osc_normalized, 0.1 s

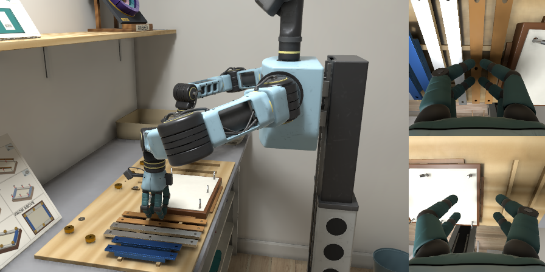R 403 -142 941, 0 7 -100, 0 -100 -7, 64, tips 19 -40 131, 19 40 131, -19 40 131, -19 -40 131. L 398 203 876, 0 0 -100, 0 -100 0, 7, tips 19 12 130, 19 -10 129, -19 -11 129, -19 11 129. Base. Camera 56 1143 1403, 20 -94 -29, -98 -21 0

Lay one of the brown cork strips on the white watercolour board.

[0.027, -0.161, 0.001, -0.029, -0.005, 0.000, -0.14, 0.000, 0.000, 0.000, 0.000, 0.000, 0.000, 0.000, 0.000, 0.000, 0.000, 0.000, 0.000, 0.000, -0.003, 0.001, 0.000, 0.000, 0.000, 0.73, 0.000, 0.000, 0.000, 0.000, 0.000, 0.000, 0.000, 0.000, 0.000, 0.000, 0.000, 0.000, 0.000, 0.000, 0.000]
